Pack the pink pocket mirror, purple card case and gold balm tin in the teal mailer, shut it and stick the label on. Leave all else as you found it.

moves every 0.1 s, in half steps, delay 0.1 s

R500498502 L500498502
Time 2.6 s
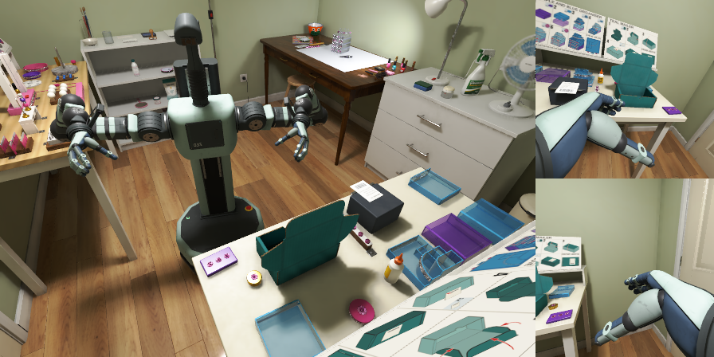C540 R388615401578553465481467408081t513490603i518589604m503590605r489590602e311635478 L516635448431547444438502579081t513510603i518411604m503411605r489410602e556651542

R500496502 L500496502
R500488502e500490500 L500488502e500490500
R500478502e500478500 L500478502e500478500
R500466502e500468500 L500468502e500468500
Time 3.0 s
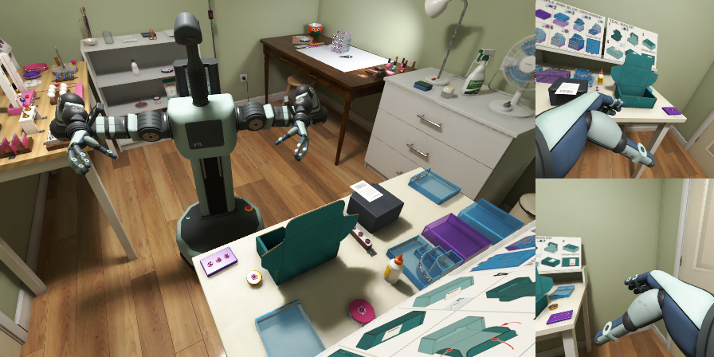C540 R388614401578553465481467407081t513490603i518589604m503590605r489590602e311634477 L516633448431547444438502579081t513510603i518411604m503411605r489410602e556651542

R500458502e500462498 L500458502e500460498
R500450502e502454498 L500448502e500452498
R500452502e500456498 L500450502e500454498
R499458504e500460500 L500460502e500460500
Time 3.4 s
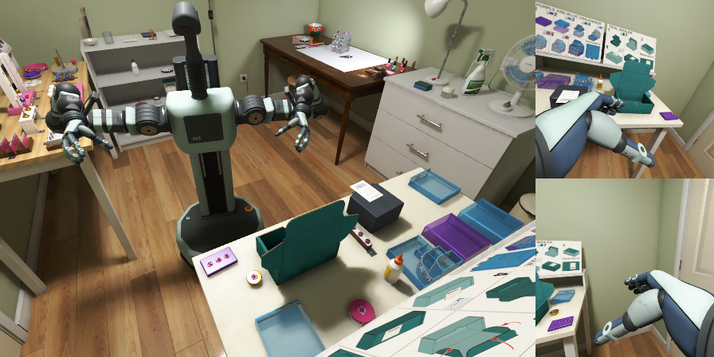C540 R388604401578553465481467408081t513490603i518589604m503590605r489590602e311626477 L516624448431547445438502579081t513510603i518411604m503411605r489410602e556642542

R500462502e500460500 L500460502e500460500
R500456502e500458500 L500458502e500458500
R500458502e500460500 L500458502e500460500
R499460504e500462500 L500460502e500462500
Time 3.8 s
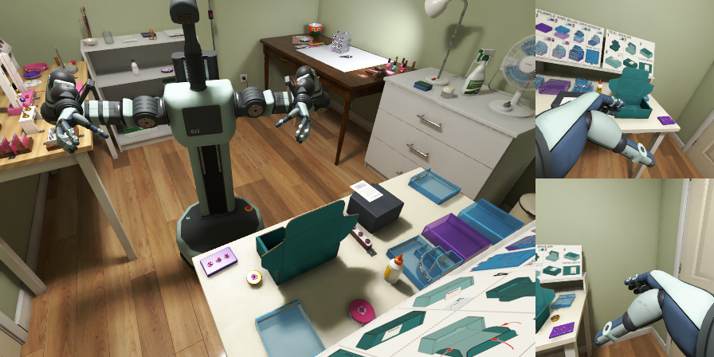C540 R388596401578553465481467407081t513490603i518589604m503590605r489590602e311617477 L516616448431547445438502579081t513510603i518411604m503411605r489410602e556634542

R499460504e500462500 L498462502e500462500
R500462502e500462500 L498462502e500462500
R500462502e500462500 L500462502e500462500
R500460502e500462500 L500460502e500462500
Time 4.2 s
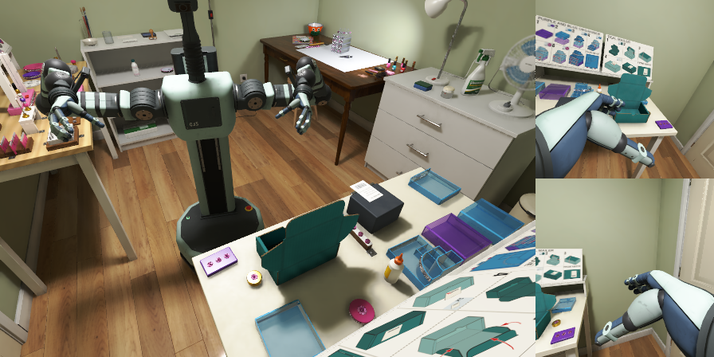C540 R388588401578553465481467407081t513490603i518589604m503590605r489590602e311609477 L516608448431547445438502579081t513510603i518411604m503411605r489410602e556626542

R500464502e500464500 L499464504e500464502
R500464502e500464500 L499464504e500464502
R498464502e500464500 L500464502e500464500
R498462502e500462500 L500462502e500462498
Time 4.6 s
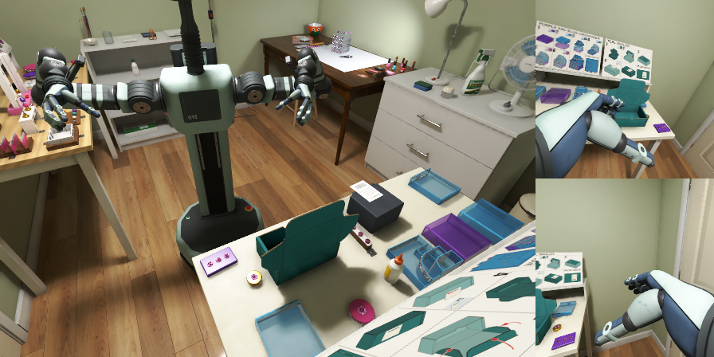C540 R388580401578553465481467407081t513490603i518589604m503590605r489590602e311602477 L516600448431547445438502579081t513510603i518411604m503411605r489410602e556618542

R500460502e500462500 L500460502e498462500
R499460504e500460500 L500458502e500460500
R499458504e500458500 L500456502e500458500
R500454502e500456500 L500454502e500456500
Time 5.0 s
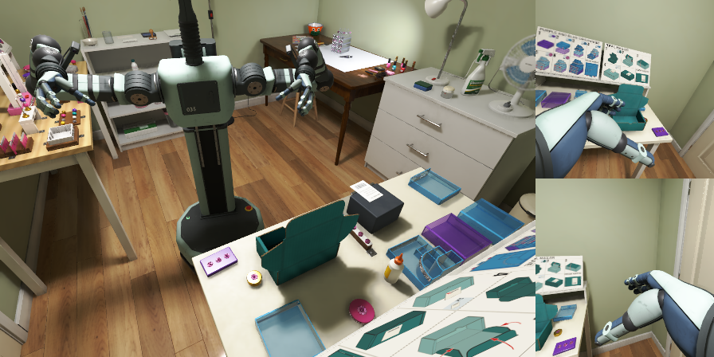C540 R388572401578553465481467407081t513490603i518589604m503590605r489590602e311593477 L516592448431547445438502579081t513510603i518411604m503411605r489410602e556610542

R500458502e500460500 L500460502e500460500
R500460502e500462500 L500462502e500462500
R500464502e500464500 L499464504e500464500
R500468502e500468500 L499468504e498470502
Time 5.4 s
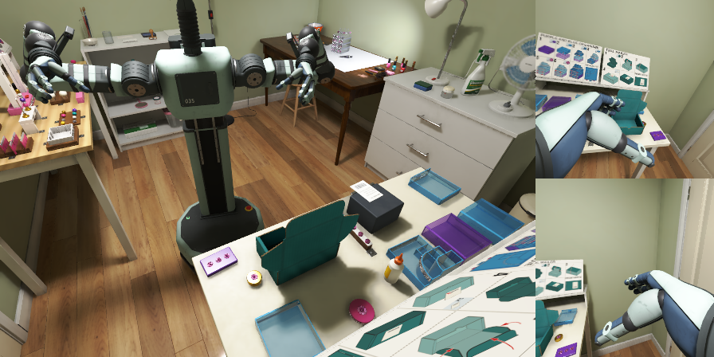C540 R388564401578553465481467407081t513490603i518589604m503590605r489590602e311585477 L516584448431547445438502579081t513510603i518411604m503411605r489410602e556601542

R499476504e498474502 L500476502e497476504
R499488504 L500488502
hold
hold
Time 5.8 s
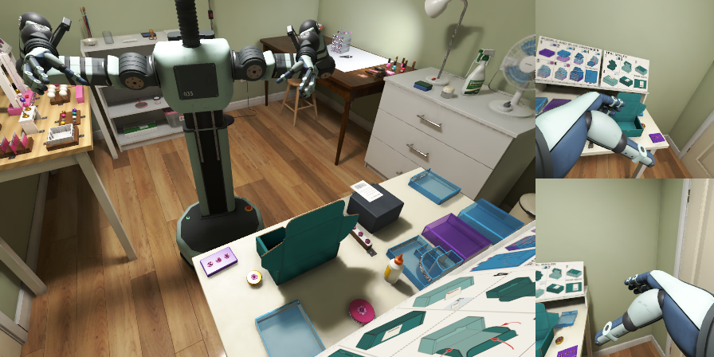C540 R388560401578553465481467407081t513490603i518589604m503590605r489590602e311580478 L516580448431547444438502579081t513510603i518411604m503411605r489410602e556596543

hold
hold
hold
B504500501
B513500503
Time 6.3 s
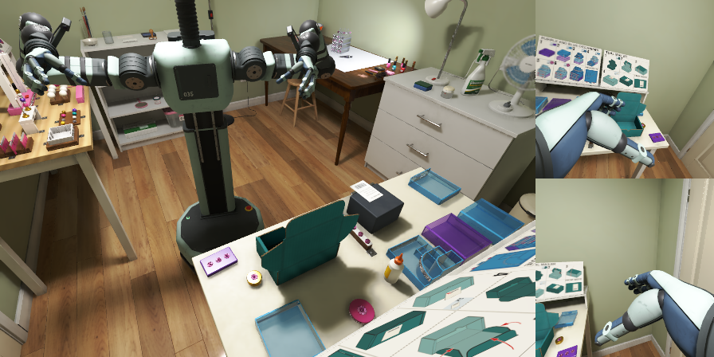C540 R388560401578553465481467407081t513490603i518589604m503590605r489590602e311580477 L516580448431547444438502579081t513510603i518411604m503411605r489410602e556597542

R500500498 B524501505
B535502508
B544502510
B551502512
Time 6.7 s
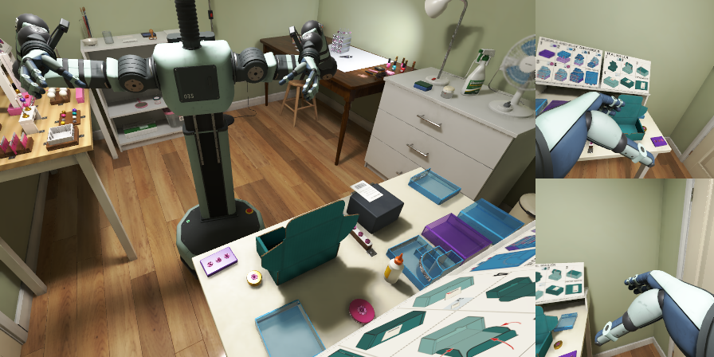C540 R391560393578552466482467407081t513490603i518589604m503590605r489590602e314580467 L519580442432546443437503578081t513510603i518411604m503411605r489410602e558597536

B555502512
B558502513
B559502513
B558503513
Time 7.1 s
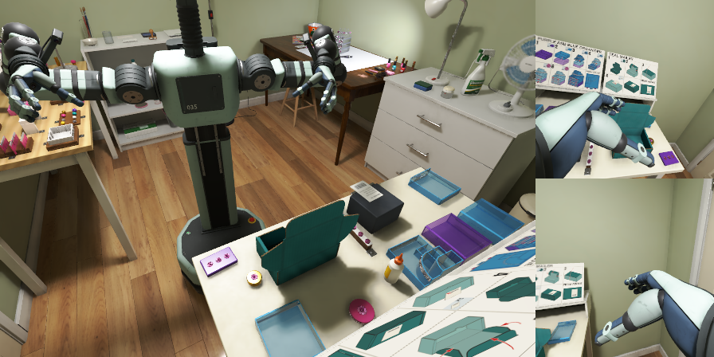C540 R403560369579553469485467407081t513490603i518589604m503590605r489590602e323580442 L529580422434547441434502575081t513510603i518411604m503411605r489410602e564596519

B553503512
B547502511
B539501509
B531501507
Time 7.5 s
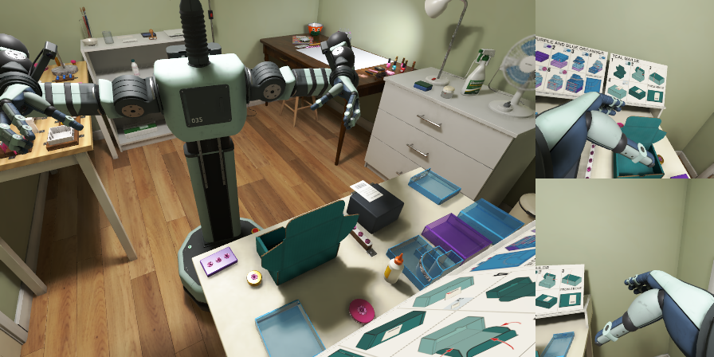C540 R417561344580553472489468406081t513490603i518589604m503590605r489590602e334580412 L540580402436547439432502573081t513510603i518411604m503411605r489410602e572597499

B519501504
hold
hold
hold
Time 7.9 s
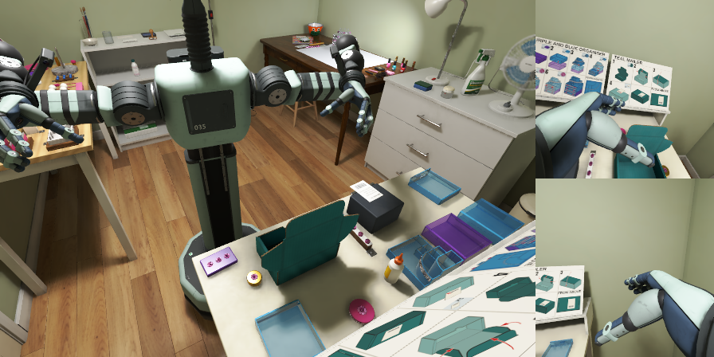C540 R420561337581553473490468406081t513490603i518589604m503590605r489590602e336580407 L543580397437547438431502572081t513510603i518411604m503411605r489410602e574597495

hold
hold
L502502494
hold
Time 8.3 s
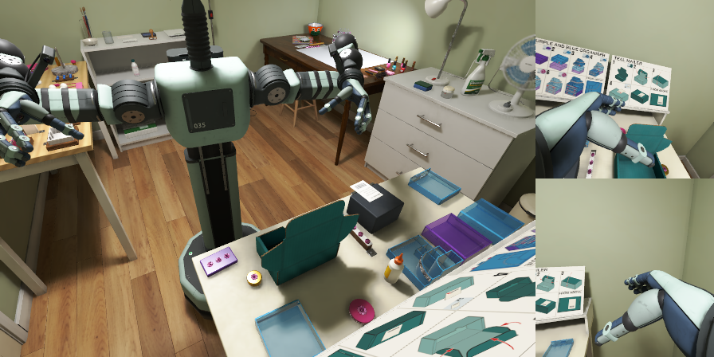C540 R420560339581552473490467406081t513490603i518589604m503590605r489590602e336580407 L543580398437547438431502572081t513510603i518411604m503411605r489410602e573596496

hold
hold
R499498504 E504506
R500500500 L500500500 E514521
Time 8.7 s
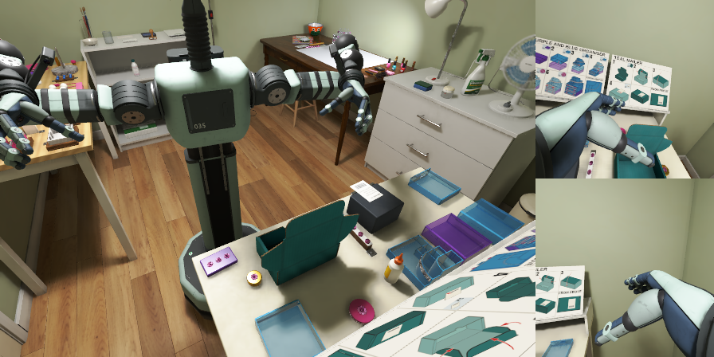C540 R420560338581553473490467406081t513490603i518589604m503590605r489590602e336580407 L543580398437547438431502572081t513510603i518411604m503411605r489410602e574597496

E524535
E524535
hold
hold
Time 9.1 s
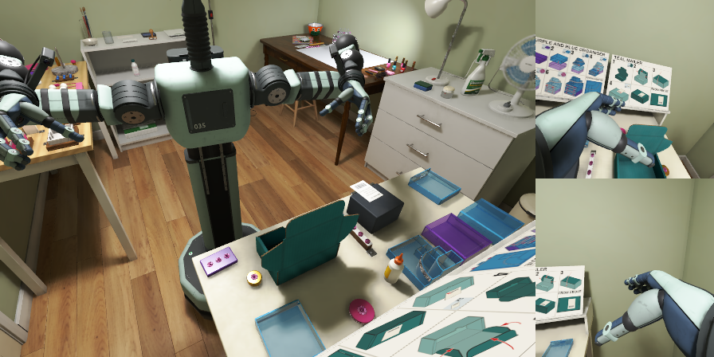C540 R420560338581553473490467406081t513490603i518589604m503590605r489590602e336580407 L543580397437547438431502572081t513510603i518411604m503411605r489410602e574596496

hold
hold
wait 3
Lm500501500
Li498500500m500513500r500507501
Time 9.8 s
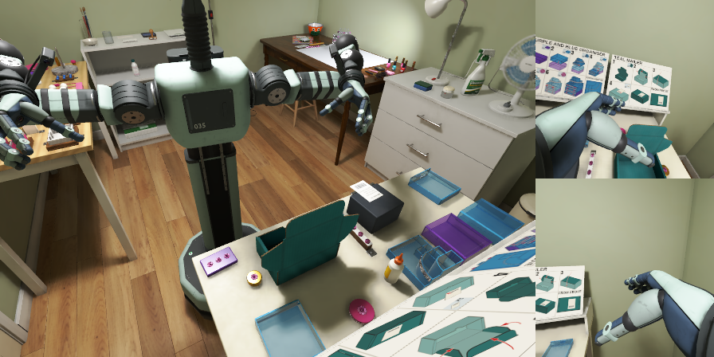C540 R420560338581553473490467406081t513490603i518589604m503590605r489590602e336580407 L543580397437547438431502572081t513510603i518411604m503411605r489410602e574596496

Li497500500m500540488r500532497
Li496500500m501546471r501553476
Li497500500m502536460r502547460
Lm502516469r501524458
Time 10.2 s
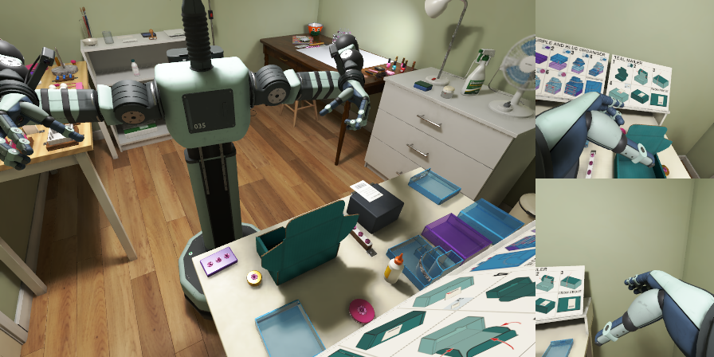C540 R420560338581553473490467406081t513490603i518589604m503590605r489590602e336580407 L543580397437547438431502572063t513510603i514411604m504459579r491462581e574596496

Li499500500r501505475
Lm500501495r501499491
Lr500499497
Rm500499500
Ri498500500m500487500r500493501 Lr500500499
Ri497500500m500460488r500468497
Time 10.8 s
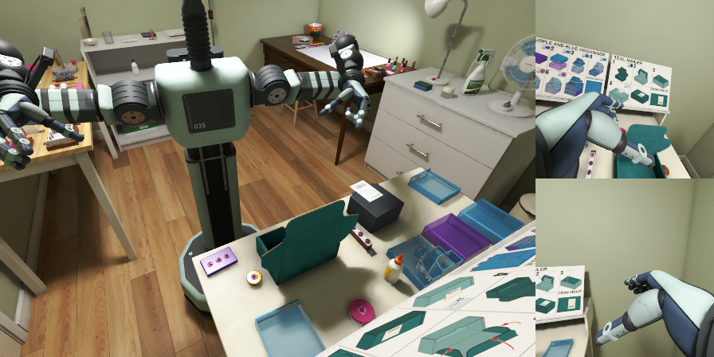C540 R420560338581553473490467406081t513490603i518589604m503589605r489590602e336580407 L543580397437547438431502572061t513511603i513411604m505463563r491466556e574596496

Ri496500500m501453471r501447475
Ri497500500m502464460r502454458
Rm502484469r502477461
Ri499500500r501495479
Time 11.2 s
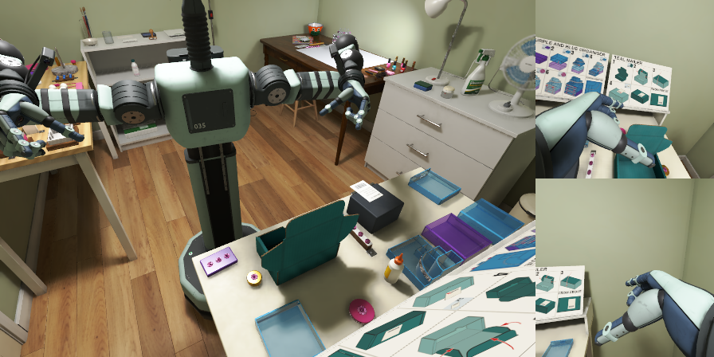C540 R420560338581553473490467406063t513490603i514589604m504541579r491538580e336580407 L543580397437547438431502572061t513511603i513411604m505463563r492466556e574596496

Rm500499495r501499493
Rr500500495
R508514507500498506500t500503501i500497501m500500499 L503508493500504496500t500497501i500503501
R523540513500496517500t500505501i500496501 L511524476497512486500t500495501i500504501e498498506
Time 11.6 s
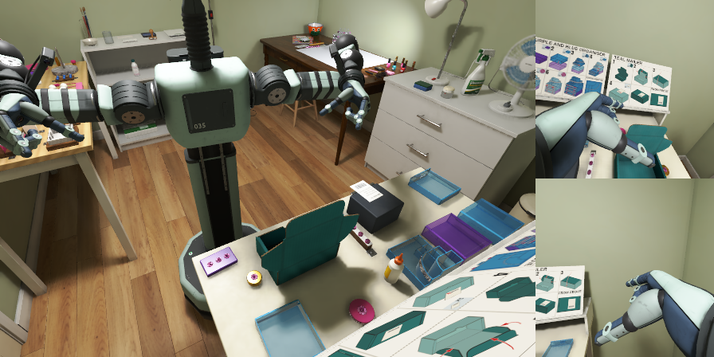C540 R420560338581553473490467406061t513489603i513589604m505537563r492533558e336580407 L543580397437547438431502572061t513511603i513411604m505463563r492466556e574596496

R538564519498492527500t500504501i500496501 L518538460496520477500i500504501e498494510
R546578520498490533500t500504501i500496501 L523548451495522474500t500496501i500504501
R549584523499490536500t500504501i500495501 L524550447495524473500t500495501i500506501m500500499
R551584524499490536500t500511502i500488502m500500498r500500498 L524550447494524472500t500498500i500502500
